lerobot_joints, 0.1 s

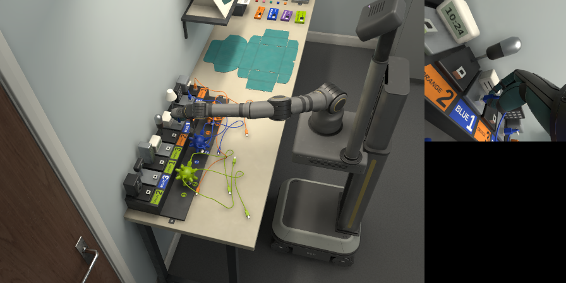R joints -50 71 -62 55 19 37 23, 688 148 124, 16 -39 -91, 98 -6 20, 1, tips 11 29 104, 16 48 106, 5 38 53. Torso joints 573. Base. Camera 105 1312 1491, 23 -60 -77, -96 -27 -7
{"j1.pos": -49.7, "j2.pos": 70.8, "j3.pos": -61.7, "j4.pos": 55.1, "j5.pos": 19.2, "j6.pos": 37.1, "j7.pos": 22.7, "grip.pos": 1, "thumb_x.pos": 11.0, "thumb_y.pos": 29.4, "thumb_z.pos": 103.7, "index_x.pos": 15.6, "index_y.pos": 47.7, "index_z.pos": 105.7, "middle_x.pos": 5.2, "middle_y.pos": 37.5, "middle_z.pos": 52.7, "t1.pos": 572.8, "forward.pos": 0.0, "left.pos": 0.0, "turn_left.pos": 0.0}

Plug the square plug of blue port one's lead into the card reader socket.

{"j1.pos": -49.6, "j2.pos": 73.2, "j3.pos": -63.9, "j4.pos": 53.3, "j5.pos": 19.2, "j6.pos": 39.0, "j7.pos": 27.9, "grip.pos": 0, "thumb_x.pos": 17.0, "thumb_y.pos": 62.4, "thumb_z.pos": 85.7, "index_x.pos": 20.9, "index_y.pos": 14.2, "index_z.pos": 83.7, "middle_x.pos": 5.1, "middle_y.pos": 37.5, "middle_z.pos": 53.5, "t1.pos": 572.5, "forward.pos": 0.0, "left.pos": 0.0, "turn_left.pos": 0.0}
